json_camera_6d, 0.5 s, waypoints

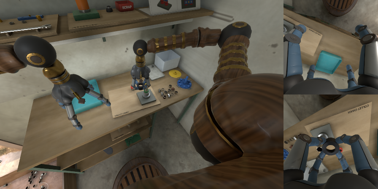R -8 -69 763, -1 64 77, -73 -53 43, 51, tips 0 -35 177, 35 0 177, 0 36 177, -36 0 177. L -277 52 508, 4 60 80, 4 80 -60, 195, tips 0 110 179, 110 0 179, 0 -110 179, -110 0 179. Camera 753, 0 -63 -77
{"right": {"position": [-0.008, -0.069, 0.763], "rotation": [-0.686, 0.557, -0.469, -0.728, -0.530, 0.435], "gripper": 0.051, "thumb": [0.000, -0.035, 0.177], "index": [0.035, 0.000, 0.177], "middle": [0.000, 0.036, 0.177], "ring": [-0.036, 0.000, 0.177]}, "left": {"position": [-0.277, 0.052, 0.508], "rotation": [0.998, -0.061, -0.007, 0.044, 0.798, -0.600], "gripper": 0.195, "thumb": [0.000, 0.110, 0.179], "index": [0.110, 0.000, 0.179], "middle": [0.000, -0.110, 0.179], "ring": [-0.110, 0.000, 0.179]}}

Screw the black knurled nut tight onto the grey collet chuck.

{"right": {"position": [0.037, -0.099, 0.776], "rotation": [-0.419, 0.699, -0.579, -0.908, -0.323, 0.267], "gripper": 0.037, "thumb": [0.000, -0.008, 0.163], "index": [-0.005, 0.000, 0.153], "middle": [0.000, -0.003, 0.154], "ring": [0.002, 0.000, 0.155]}, "left": {"position": [-0.278, 0.052, 0.508], "rotation": [0.998, -0.060, -0.007, 0.044, 0.799, -0.600], "gripper": 0.195, "thumb": [0.000, 0.110, 0.179], "index": [0.110, 0.000, 0.179], "middle": [0.000, -0.110, 0.179], "ring": [-0.110, 0.000, 0.179]}}
